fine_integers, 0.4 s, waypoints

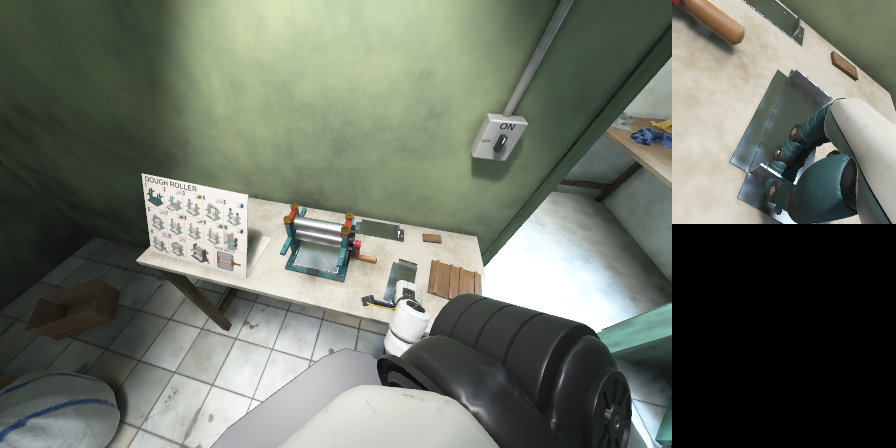R 204 -387 18, 7 -10 -99, 57 -81 12, 0, tips 17 38 124, 22 51 123, 8 51 120, -10 40 66, -21 39 60. Base. Head -34 47. Camera 54 -49 720, 57 -38 -73, -56 -83 0
20362,-38668,1800,28853,9117,549,0,1690,3823,12415,2162,5125,12253,807,5147,12016,-974,4017,6584,-2137,3911,6005,0,0,0,-5941,8201

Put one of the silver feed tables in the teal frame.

20347,-38717,6136,28813,9215,629,0,1875,5332,11903,2019,4089,11720,533,4212,11410,-979,4112,6479,-2101,3838,5952,-23,-30,2,-5915,8191
